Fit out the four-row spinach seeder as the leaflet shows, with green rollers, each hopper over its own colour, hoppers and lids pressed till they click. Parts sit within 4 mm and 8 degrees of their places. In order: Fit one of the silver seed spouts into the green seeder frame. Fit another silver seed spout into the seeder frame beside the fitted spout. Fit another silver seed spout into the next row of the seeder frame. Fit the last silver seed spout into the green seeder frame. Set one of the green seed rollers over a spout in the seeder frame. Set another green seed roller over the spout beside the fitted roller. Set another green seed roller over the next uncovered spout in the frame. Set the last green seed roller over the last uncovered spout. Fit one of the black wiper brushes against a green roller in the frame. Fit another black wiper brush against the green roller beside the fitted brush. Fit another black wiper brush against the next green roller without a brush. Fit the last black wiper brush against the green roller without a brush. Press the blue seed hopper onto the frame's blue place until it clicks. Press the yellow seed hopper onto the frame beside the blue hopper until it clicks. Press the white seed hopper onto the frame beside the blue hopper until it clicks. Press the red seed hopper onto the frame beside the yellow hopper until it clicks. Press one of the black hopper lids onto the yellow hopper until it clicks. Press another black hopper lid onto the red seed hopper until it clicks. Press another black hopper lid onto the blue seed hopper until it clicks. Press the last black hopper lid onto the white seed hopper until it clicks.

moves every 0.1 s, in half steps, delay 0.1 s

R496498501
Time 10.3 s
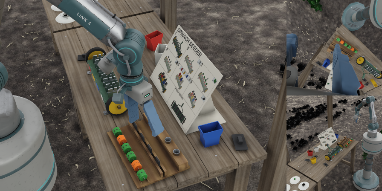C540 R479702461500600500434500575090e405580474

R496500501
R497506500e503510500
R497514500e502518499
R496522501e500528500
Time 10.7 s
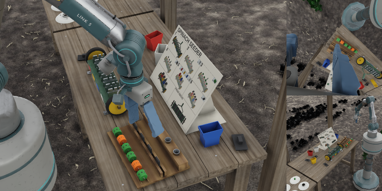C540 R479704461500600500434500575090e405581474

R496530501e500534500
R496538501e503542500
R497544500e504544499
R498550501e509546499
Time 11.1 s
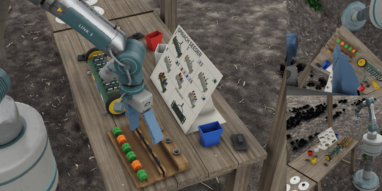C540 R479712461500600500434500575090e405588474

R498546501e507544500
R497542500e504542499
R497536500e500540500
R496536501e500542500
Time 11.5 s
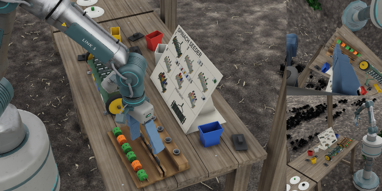C540 R479722461499600500434500575090e406597474

R496538501e500542500
R497540500e503544500
R497538500e502544499
R497540500e503544500
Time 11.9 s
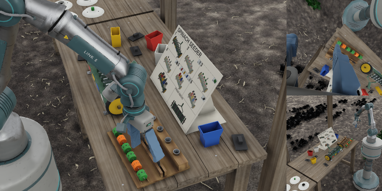C540 R479731461499600500434500575090e406606474

R497538500e502542499
R497538500e502542499
R497540500e503542500
R497538502e503542500
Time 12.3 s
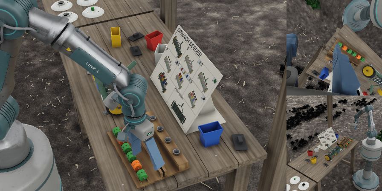C540 R479740461500600500434500575090e406615474

R497536502e500542500
R497538500e500544500
R497542500e502546499
R497542500e503546500
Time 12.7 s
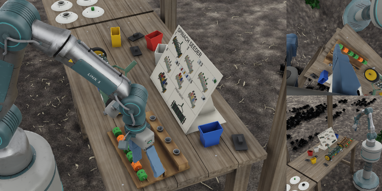C540 R479749461500600500434500575090e406624474

R497540500e503544500
R497540500e502542499
R497538500e502542499
R497540502e503542500
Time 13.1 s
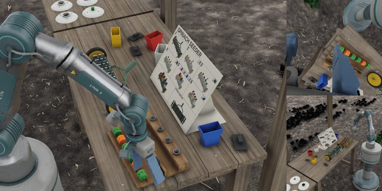C540 R479758461500600500434500575090e406633474

R497540502e503542500
R497538500e502542499
R497536500e500542500
R497538500e500542500
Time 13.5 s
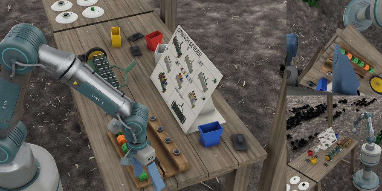C540 R479767461500600500434500575090e406642474

R497538500e500542500
R497532500e497542500
R498522501e496536501
R498514501e498522501
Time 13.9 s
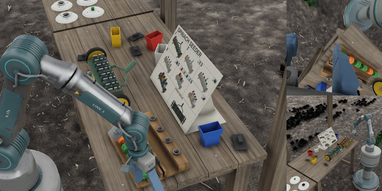C540 R479775461500600500434500575090e405651474

R497506500e502510499
hold
hold
R508498519500500500460
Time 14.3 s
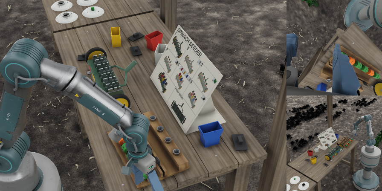C540 R479776461500600500434500575090e405654474

R522498538501500502460
R539496561504502502460
R550494577505502504500
R556494588508502504460
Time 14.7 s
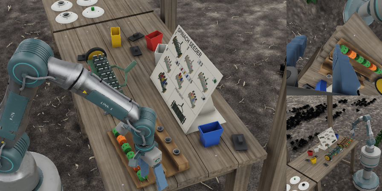C540 R485776470498600501435498576061e409655476

R561494592507502503500
R561494592507502503500
R559494593507502503500
R556500588507502503500
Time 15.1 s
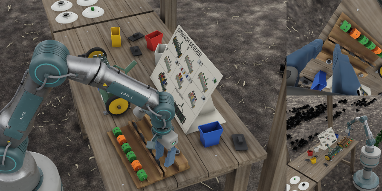C540 R499775490495600505436493577034e419661482

R550508577507502503500
R537514555
R521514532506502501500
R506508515
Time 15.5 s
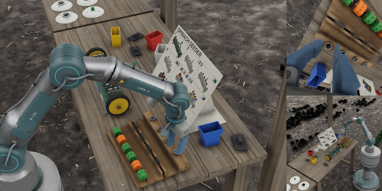C540 R509777504492599508437489577034e429669488

R501500504502500499500
hold
hold
hold
hold
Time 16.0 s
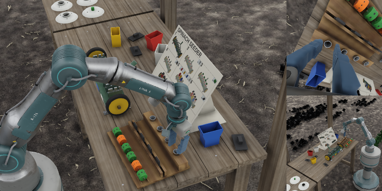C540 R510778505492599510438488577034e431670489

R496496498
R494496499
hold
hold
hold
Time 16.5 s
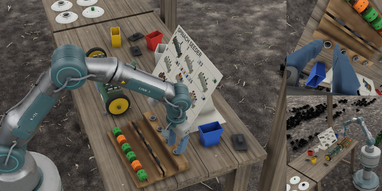C540 R509778505492599510438488577034e430670489

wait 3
R502508499
R503522498
R503530498
R499530498
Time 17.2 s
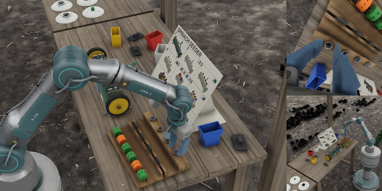C540 R510781505492599510438488577034e432671489

R499522498
R499514498
R499506498
hold
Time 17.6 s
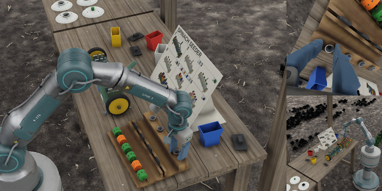C540 R510786504492599510438488577034e434673489

hold
R497498500500500500487
hold
hold
hold
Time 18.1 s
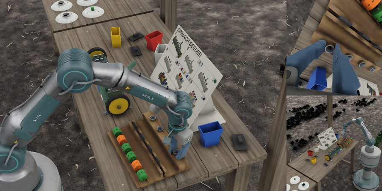C540 R511786504492599510438488577025e434673489

hold
R497496500499500498495
hold
R498496501500500500500
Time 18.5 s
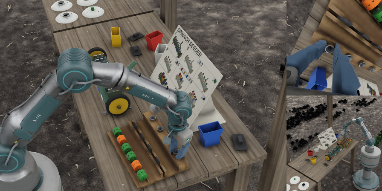C540 R511786504493599509438488577024e434673489

R498498501
hold
R497494500
R496484501
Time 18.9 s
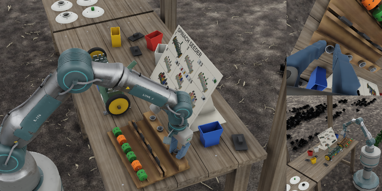C540 R511786504492599509438488577024e435673489

R496468501
R497444500
R495424506500502500500
R477424534501514502500
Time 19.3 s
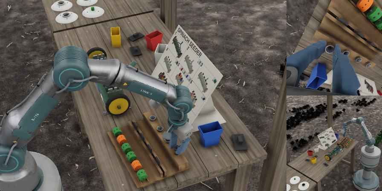C540 R511778504493599509438488577024e432671489

R458438565504526502500
R449448583505534504500
R445454588505536504500
R445460591508536504500
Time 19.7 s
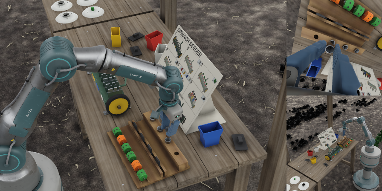C540 R503765518493599513455485588024e423664492

R442464594507536503500
R442470594507538503500
R441476596508536501500
R441482596508536501500
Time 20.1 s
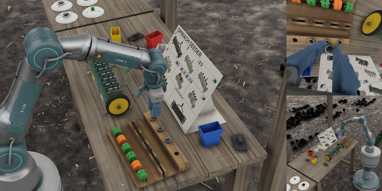C540 R491759538496598518481481596024e412659496

R441486596507536500500
R441490596507536500500
R441492596507536500500
R444492597507536500500
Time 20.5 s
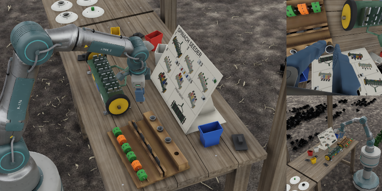C540 R479757559502597523507477597024e403655501

R443492595507536500500
R443492595509534499500
R443490595508534497500
R443492595506536498500
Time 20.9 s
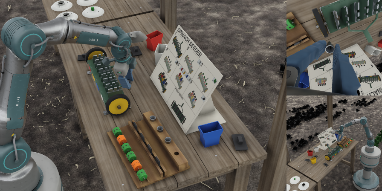C540 R467756580510596526532472591024e397654506

R443492595506536498500
R443492595508536497500
R442492594508536497500
R443492592505536497500
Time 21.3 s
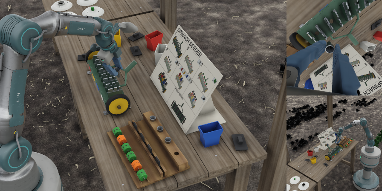C540 R456754601519595526554468578024e391655513

R443492592505536497500
R443492592505536497500
R443492592507536495500
R445496591507536495500
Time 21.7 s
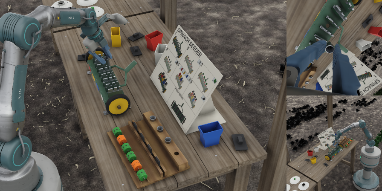C540 R444753622528593523571464560024e388659525

R445502588504536495500
R451516582504536495500
R455528571504532495500
R469528549503524498500
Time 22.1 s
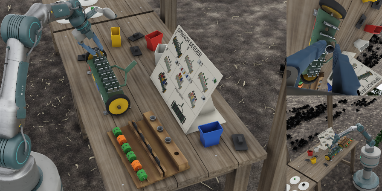C540 R433756641537591516583459538024e383668541

R481520528503516498500
R493508510
hold
hold
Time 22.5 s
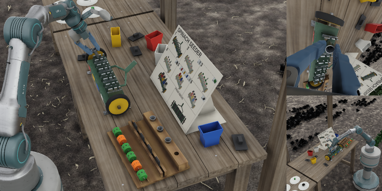C540 R429760647540590514586457529024e381675549

hold
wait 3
R502496496
hold
hold
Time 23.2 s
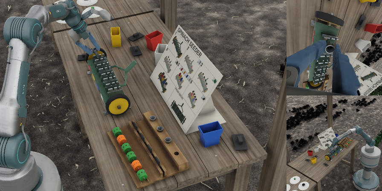C540 R430760647540591514586458529024e381675549

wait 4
R502508496500502500500
R504518495
R505530497
R502532496
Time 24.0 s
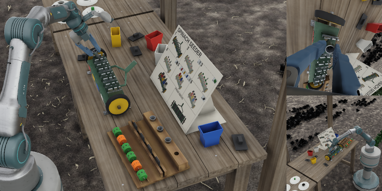C540 R430763647540591513586458529024e382675550

R500534497
R500528497
R499522496
R497514495
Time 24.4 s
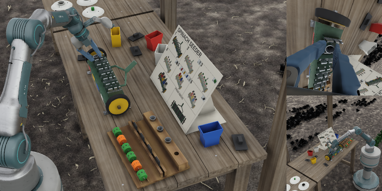C540 R430770647540591513586458529024e382677552

R498508497
R500504497
hold
hold
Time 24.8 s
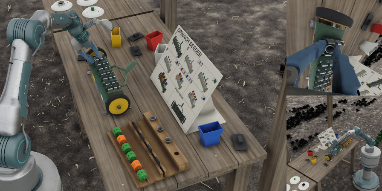C540 R430772647540590514586457529024e382678552

R499498496500500500510
R499498496500500500505
hold
hold
hold
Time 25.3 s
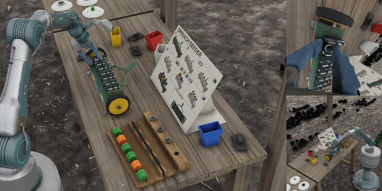C540 R430772646541590514586457529031e382678552

hold
R500496497500500503500
R500492497493500515500
R500486497489500530500
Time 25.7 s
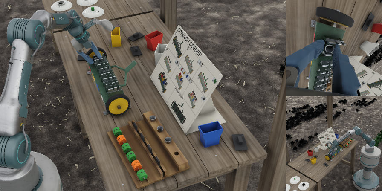C540 R430772646539591513587459529030e383678552

R498482497488500535500
R494480495488500535500
R485486493492500523500
R485498493497500510500
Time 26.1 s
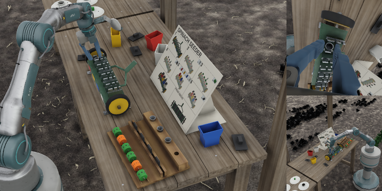C540 R430769646515599505594484531029e389683555

R491506494
R505508497
R513510501
R511512502
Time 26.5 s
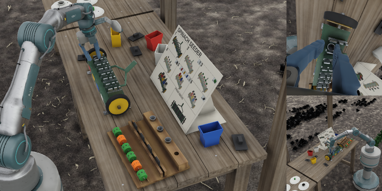C540 R429771646514599504594486532029e390684555

R506518498
R503520498
R500520497
R500518497
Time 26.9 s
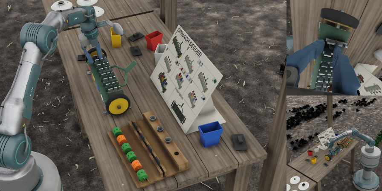C540 R430775646514599504594486532029e391686557

R500510497
hold
hold
R499484498500500500505
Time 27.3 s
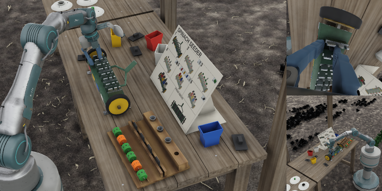C540 R430777646514599504594486531029e391687557

R499468498
R499448496
R503438490
R518442467
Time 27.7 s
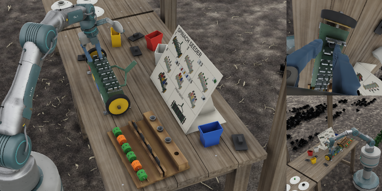C540 R430770646514599504594486532034e391685556

R537456439
R552472418501498502500
R556484410
R558494406500498500500
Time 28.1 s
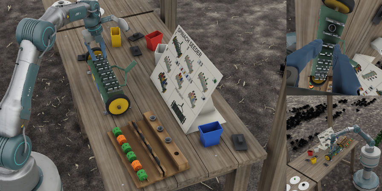C540 R438763633513599505594486532035e393676547

R559498404
R559500404
R559500404498498501500
R560500405
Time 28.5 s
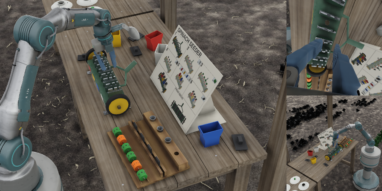C540 R451763613513599505593486533035e396667534

R560500405499498498500
R559500404499498498500
R559498404
R560500405500498500500
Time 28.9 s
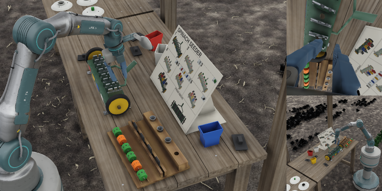C540 R463763593512599505593487535035e399662524

R558500406
R558500406
R558500406497498500500
R557502405
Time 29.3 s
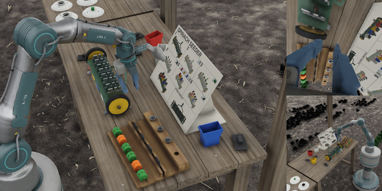C540 R476764573512599505592487536035e403659514

R557500405
R557500405500498500500
R558500406
R560504408499498498500
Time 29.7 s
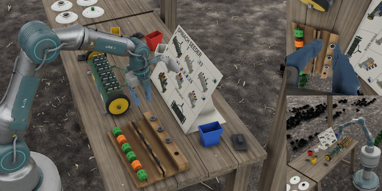C540 R489765553511599505592488538035e407659507

R558510409
R555522409
R553532413497498500500
R549538421
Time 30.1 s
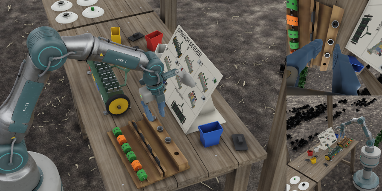C540 R501768533511599505591488539035e414660500

R541542431499498498500
R528534450
R517522468
R506510488
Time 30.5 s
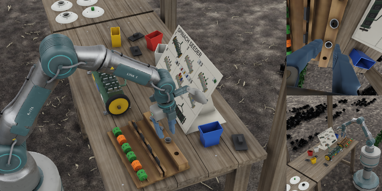C540 R509777520511599505591488540034e422664496

R499502496
hold
R497496500500500500500
hold
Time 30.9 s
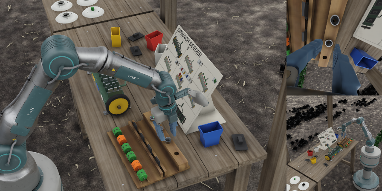C540 R510778519511599505591488540035e423665495

hold
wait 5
R495496503
hold
hold
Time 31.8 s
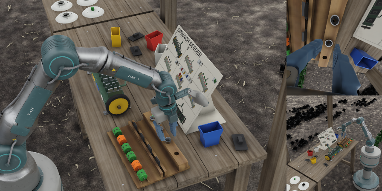C540 R510778519511599505591488540034e423665496

hold
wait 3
R496510501
R496524501
R497532502
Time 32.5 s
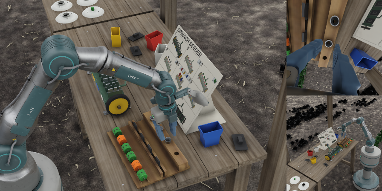C540 R510778519511599505591488540034e423665496

R498530501
R494522499
R493514497
R493504497
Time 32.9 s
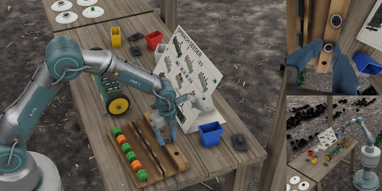C540 R509785520511599505591488540034e426668497

hold
hold
hold
R498498501500500500487
hold
